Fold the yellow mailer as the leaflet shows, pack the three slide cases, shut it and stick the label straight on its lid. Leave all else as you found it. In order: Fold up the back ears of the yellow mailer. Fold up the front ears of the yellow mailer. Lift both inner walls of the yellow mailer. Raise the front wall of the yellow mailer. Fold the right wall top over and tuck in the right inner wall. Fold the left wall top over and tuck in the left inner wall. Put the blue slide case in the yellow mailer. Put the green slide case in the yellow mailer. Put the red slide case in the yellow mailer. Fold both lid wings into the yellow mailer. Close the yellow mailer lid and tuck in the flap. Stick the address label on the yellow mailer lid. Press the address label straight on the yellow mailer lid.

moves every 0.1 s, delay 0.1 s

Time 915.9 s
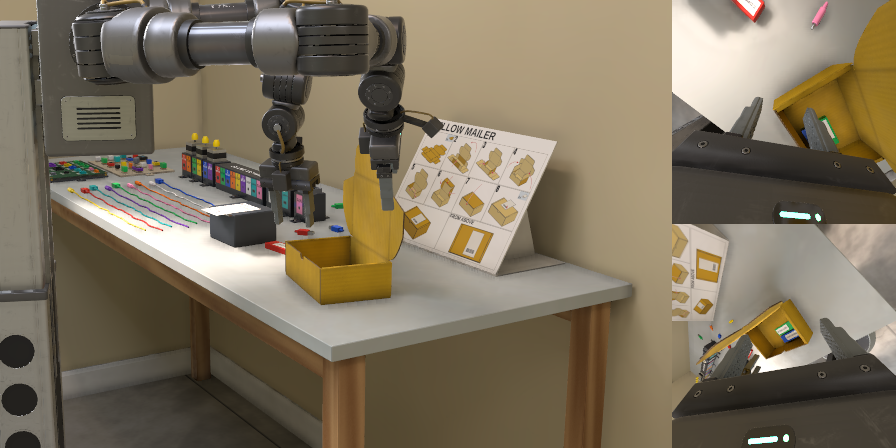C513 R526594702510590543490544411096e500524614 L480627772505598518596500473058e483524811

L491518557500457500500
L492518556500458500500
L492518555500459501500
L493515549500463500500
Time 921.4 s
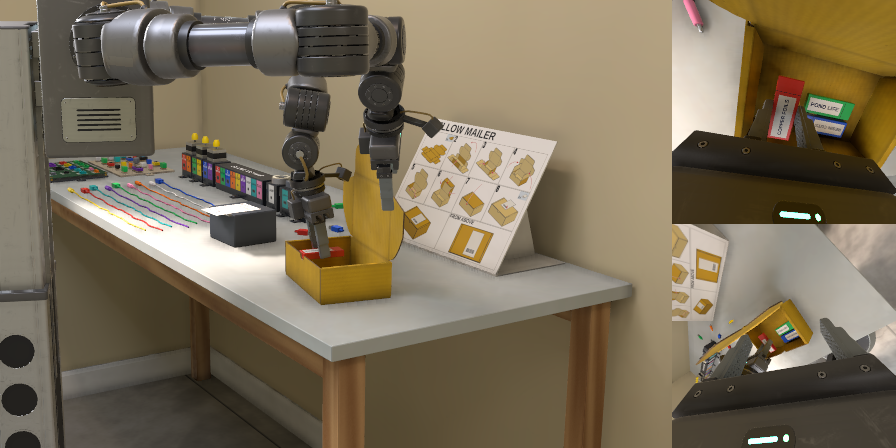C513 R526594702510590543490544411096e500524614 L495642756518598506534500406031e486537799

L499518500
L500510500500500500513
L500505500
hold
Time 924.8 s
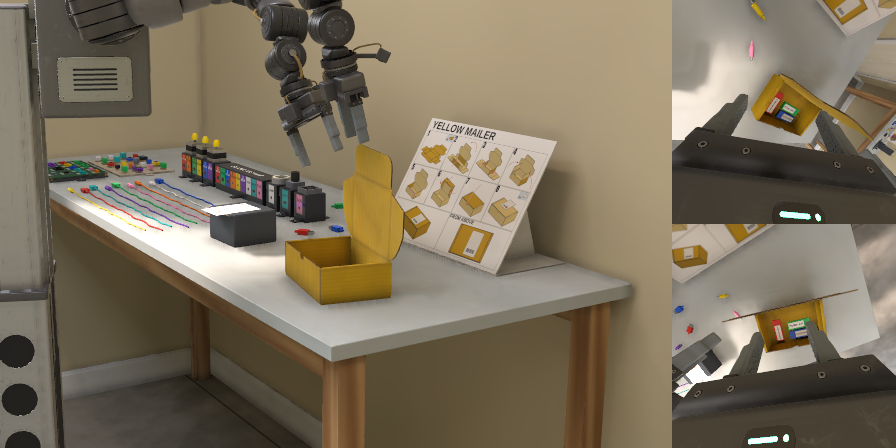C513 R516579750524597508533499406060e501489687 L498595788536589473564455437096e453505857

R514503500 L514502499
L503500497500500500500
R498499499
hold
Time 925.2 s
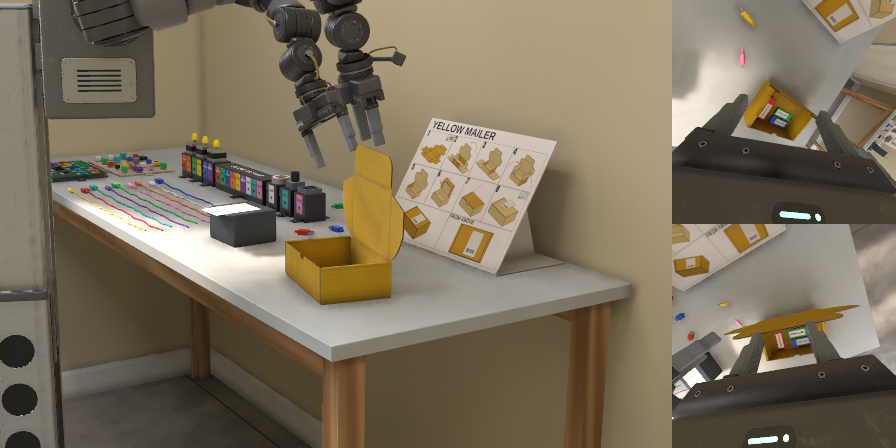C513 R520580750524597509533501406060e501490688 L502595788535590473564456438096e453505857

hold
hold
R502502499 L502502499
R501501499
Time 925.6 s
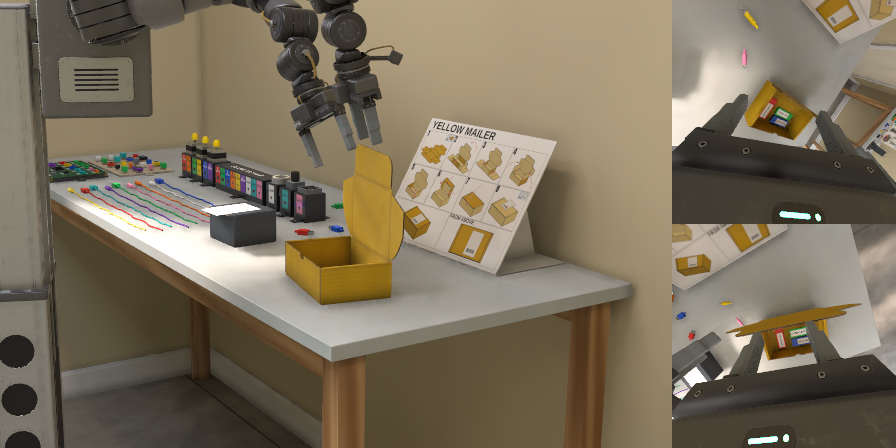C513 R519580751524597509533500406060e501490688 L502595789535589473564455438096e453506857

hold
hold
hold
hold
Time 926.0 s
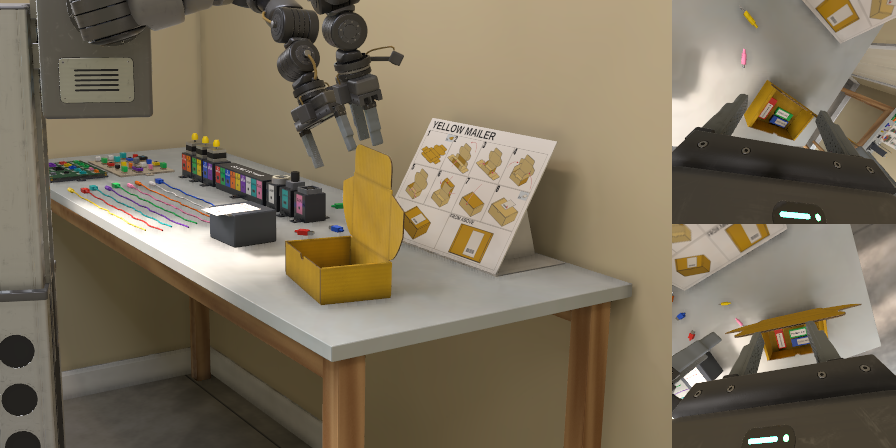C513 R519580751524597509534500406060e501490688 L502595789536589473564455438096e453506857

R504508500
R507515500
R506515500
R503510500
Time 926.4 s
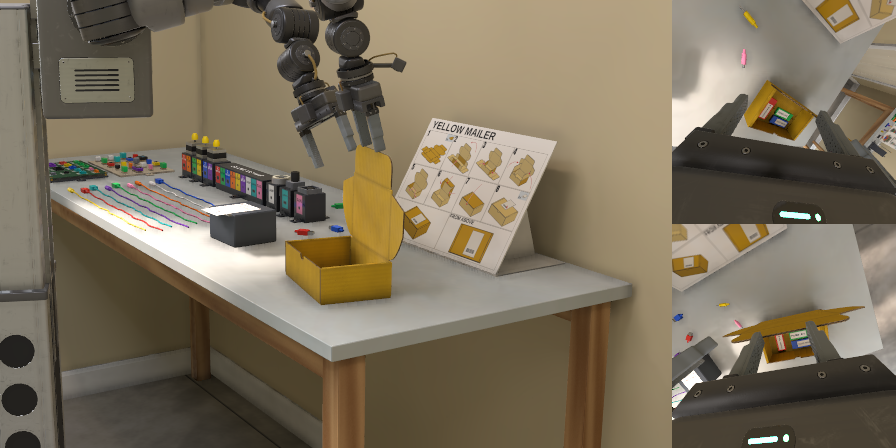C513 R521584751524597509534500406059e502492689 L502595788535589473564455438096e453506857

R496508498
R489508496
R479510492
R470512489
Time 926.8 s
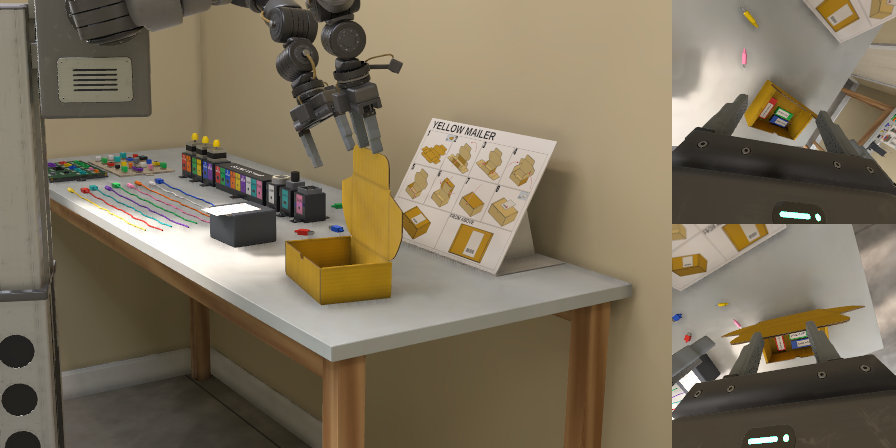C513 R517584749525596509533500406059e502493688 L502595788536589473564455438096e453506857

R468514488
R471517489
R475520490
R477524491e501512504
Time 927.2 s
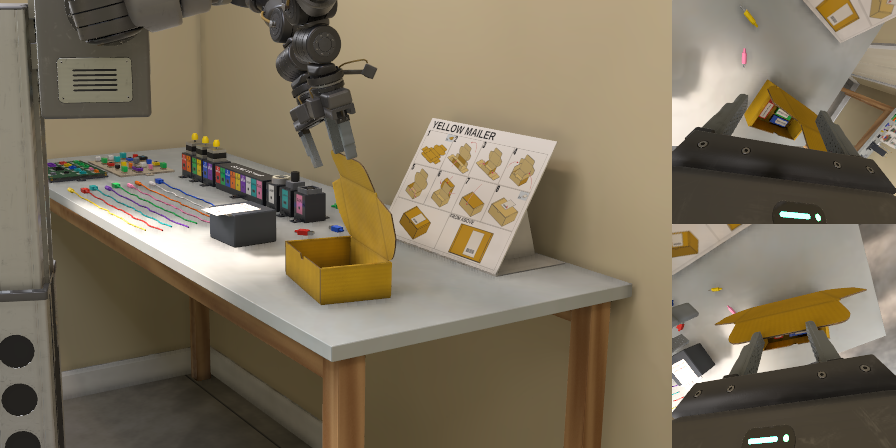C513 R504587745525596509533500406059e503494687 L501595788536589473564455438096e453506857

R480529492
R483532493
R490534496
R497534498
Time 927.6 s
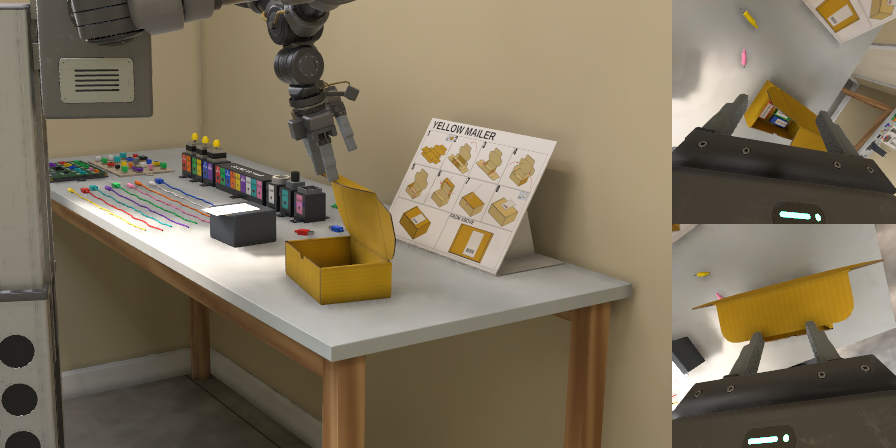C513 R498599743524597509533500406060e503502689 L502595789535589473564455438096e453506857

R504530501
R508524502 L500500500
R510517503
R509511502
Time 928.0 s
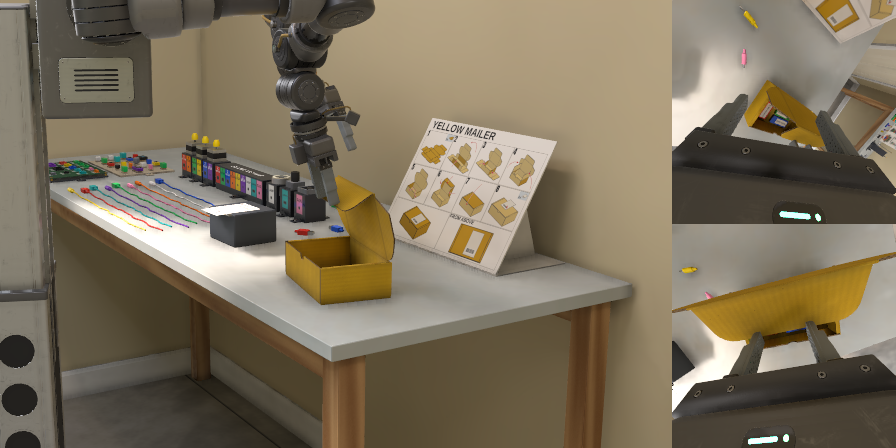C513 R500609743524597509534500406059e504510690 L502595788536589473564455438096e453506857

R506500500500500500500
R502488495 L501500500500498500500
R499470483 L505503502500491498500
R500457472502502500537e506463470 L509506504500484495500
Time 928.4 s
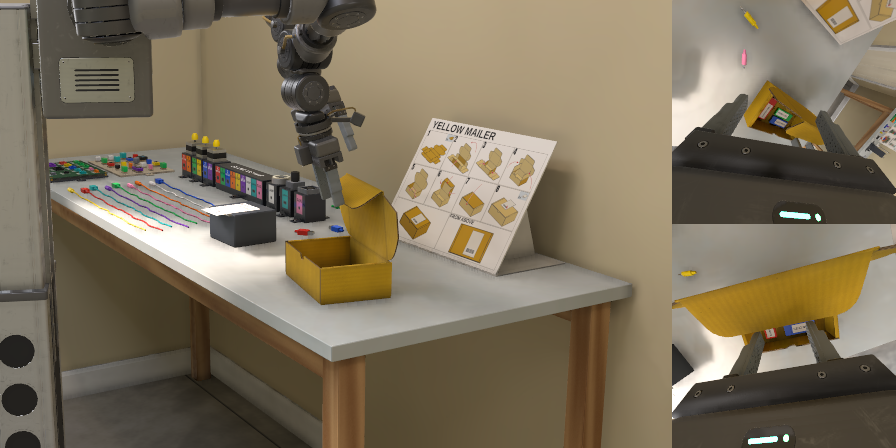C513 R501604741524597509534500406060e504506687 L503596789538589474567455441096e453506857

R508456467507511499500 L512508505499479494500
R517464470513522498500 L512507505499479494500
R526477476517530498500 L512508505500479494500
R532488482520534497500 L513508506500478494500
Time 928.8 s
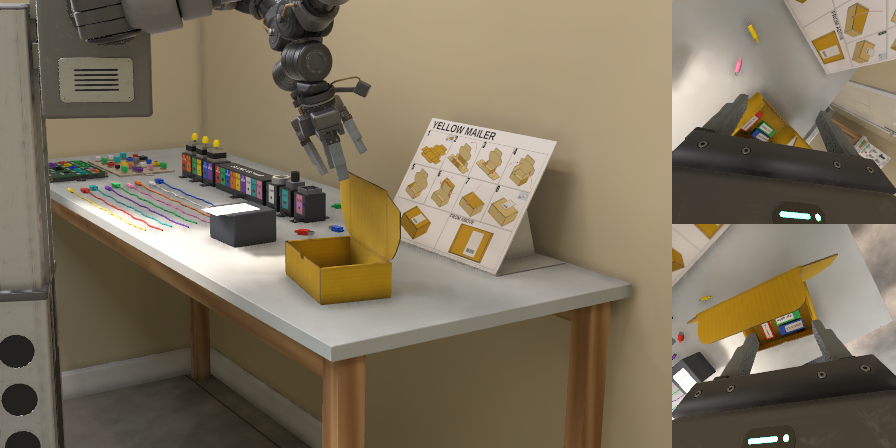C513 R507590729530594517508515401090e507496669 L507599791551585487577448463096e457510854

R536498485521536497500 L512509507499478494500
R540504484522536497500e504517464 L512508508499478494500e519503479
R544512482522535497500 L511508508500479494500
R548519480521534496500 L511507506500479494500
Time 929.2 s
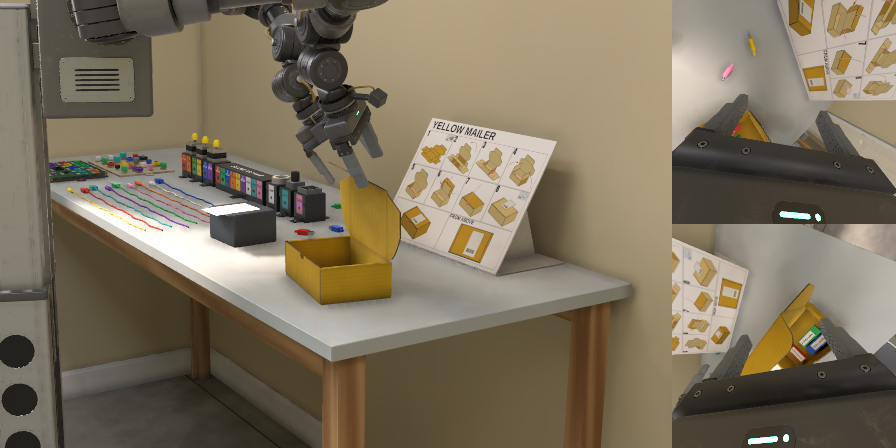C513 R523591723545586525462544418096e509503653 L513602795559581503580441488096e464512846

R550527478519532497500 L509507505500480495500
R550531478517530497500 L509506505500482495500
R543530481514525497500e497535480 L508505506500484496500
R534524486511519498500e497527485 L505505505499487496500
